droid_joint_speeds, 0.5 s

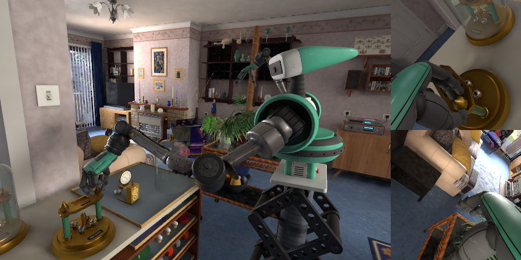R joints 95 75 -31 99 -97 115 -163, 380 -426 1322, -1 -1 -100, 100 -1 -1, 96, tips 15 -12 123, 21 106 124, 4 106 125, -13 107 122, -28 104 102. L joints 46 46 -16 74 13 -95 67, 553 548 961, 1 -1 -100, -26 -96 0, 23, tips 15 -27 124, 24 -65 125, 6 -66 125, -10 -40 65, -21 -39 59. Torso joints 287. Base. Camera -65 957 1332, 49 -84 -22, -86 -51 4

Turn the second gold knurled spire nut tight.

[0.00, 0.00, 0.00, 0.00, 0.00, 0.00, 0.00, 0.00, 0.000, 0.000, 0.000, 0.000, 0.000, 0.000, 0.000, 0.000, 0.000, 0.000, 0.000, 0.000, 0.000, 0.000, 0.000, -0.23, 0.15, 0.14, 0.22, 0.27, 0.30, -0.46, 0.99, 0.001, -0.020, -0.006, -0.002, 0.010, -0.003, 0.000, 0.011, -0.004, 0.000, -0.001, -0.005, 0.001, 0.000, -0.003, 0.000, 0.000, 0.000, 0.000]
